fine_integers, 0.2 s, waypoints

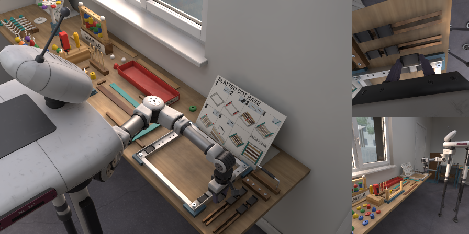R 641 -218 81, 1 -1 -100, -100 -1 -1, 46. Base. Camera -52 -725 1310, 48 55 -68, 75 -66 0
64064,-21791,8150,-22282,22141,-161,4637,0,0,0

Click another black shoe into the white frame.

64635,-16304,7999,-22268,22134,-83,3638,2,-7,-2
